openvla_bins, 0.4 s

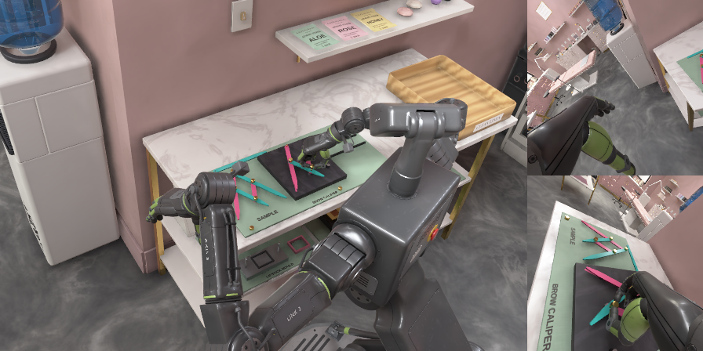R 156 -25 1835, -7 72 69, -100 -7 -2, 3, tips 18 33 106, 18 58 108, 6 45 64, -10 41 58, -22 41 52. L -176 111 1219, -7 72 69, 78 47 -41, 96, tips 15 12 123, 21 -106 124, 4 -106 125, -13 -107 122, -28 -104 102. Base. Camera 1289, 7 -72 -69

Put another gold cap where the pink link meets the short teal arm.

128 129 129 129 128 128 1 128 128 128 128 128 128 128 128 128 128 128 128 128 128 128 128 128 128 128 128 128 255 128 128 128 128 128 128 128 128 128 128 128 128 128 128 128 128 128 128
